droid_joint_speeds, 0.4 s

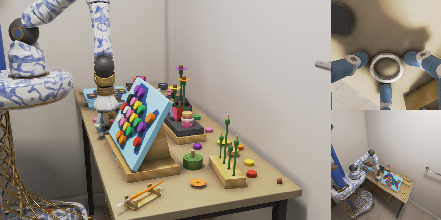R joints 26 49 -19 123 56 18 -22, 326 -244 15, 0 1 -100, 31 -95 -1, 55, tips 0 -35 147, 31 18 147, -30 18 146. Torso joints 572. Base. Camera 125 -1624 535, 28 91 -30, 95 -30 -1

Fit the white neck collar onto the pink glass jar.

[0.02, 0.03, 0.02, -0.02, 0.01, -0.01, -0.01, 0.79, 0.000, 0.013, -0.002, -0.016, -0.008, -0.002, 0.016, -0.010, -0.002, 0.000, 0.000, 0.000, 0.000]
